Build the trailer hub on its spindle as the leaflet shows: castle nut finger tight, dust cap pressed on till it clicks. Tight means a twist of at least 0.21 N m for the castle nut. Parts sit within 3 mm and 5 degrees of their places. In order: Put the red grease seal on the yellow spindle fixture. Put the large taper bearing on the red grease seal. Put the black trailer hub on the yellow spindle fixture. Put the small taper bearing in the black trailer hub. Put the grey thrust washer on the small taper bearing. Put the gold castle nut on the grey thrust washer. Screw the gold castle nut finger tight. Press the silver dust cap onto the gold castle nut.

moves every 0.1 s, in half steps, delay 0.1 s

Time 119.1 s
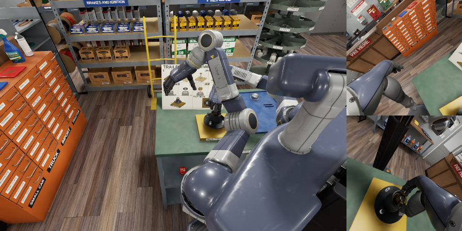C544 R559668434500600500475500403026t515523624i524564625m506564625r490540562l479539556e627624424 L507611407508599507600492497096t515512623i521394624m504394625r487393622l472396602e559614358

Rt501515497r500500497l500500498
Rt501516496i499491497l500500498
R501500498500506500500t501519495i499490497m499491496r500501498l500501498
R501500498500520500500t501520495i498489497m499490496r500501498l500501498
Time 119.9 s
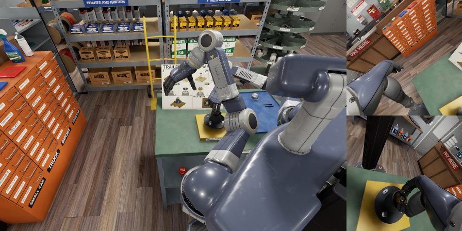C544 R559668434500600500442500419025t514524624i524564625m506564625r490541557l478541551e639626419 L507611407508599507600492497096t515512623i521394624m504394625r487393622l472396602e559614358

R502500499500600500500t503520495r500502499e580500454
R502500499500604500500e575484451
R501500498500600500500e564466455
R501500498502590501500e549442461
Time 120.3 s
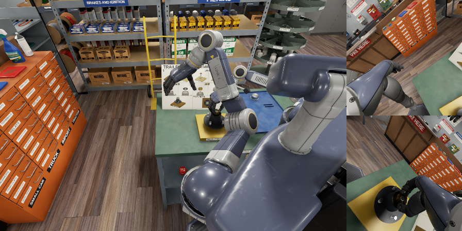C544 R559668434501600499402500482025t515524624i524564625m506564625r490543556l478542551e655622409 L507611407508599507600492497096t515512623i521394624m504394625r487393622l472396602e559614358

R501500498502584501500
R501500498500576500500e510422483
R501500496500570500500
R501502496500570500500e487474506
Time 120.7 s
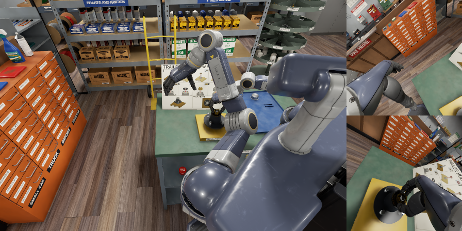C544 R559668434500600500409500542025t515524624i524564626m506564625r490543556l478542551e658606405 L507611407508599507600492497096t515512623i521394624m504394625r487393622l472396602e559614358

R500502494499574498500e478534525
R501500498499580498500e466564541
R503500497500588500500t501517495m500488495e442540550
R503500497501598498500
